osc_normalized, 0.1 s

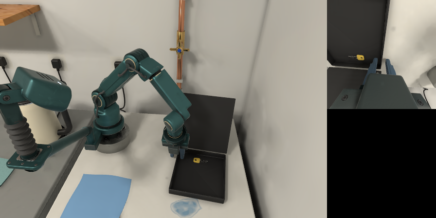R 263 -81 879, 4 37 -93, -99 12 0, 24. Camera 280 -692 1497, -9 82 -57, 99 10 0

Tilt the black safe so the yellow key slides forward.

[0.002, 0.006, -0.013, 0.000, 0.000, 0.000, 0.40]
